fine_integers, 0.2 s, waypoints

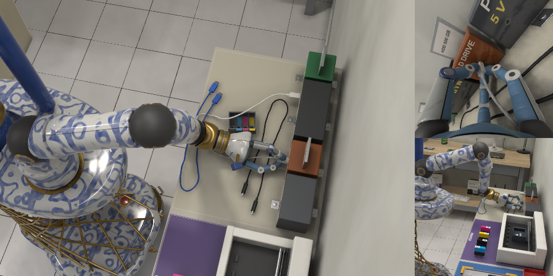R 596 274 35, 96 16 -23, -22 -6 -97, 7, tips 0 -17 146, 7 5 145, -7 5 145. Base. Camera 679 -269 1303, -21 37 -90, 91 41 -4
59553,27379,3495,-14814,12180,-9996,680,0,-1744,14611,665,514,14460,-666,505,14465,0,0,0

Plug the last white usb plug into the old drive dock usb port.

59430,27356,3458,-14831,12190,-9986,780,0,-1655,14517,1018,620,14463,-976,606,14473,-27,33,3
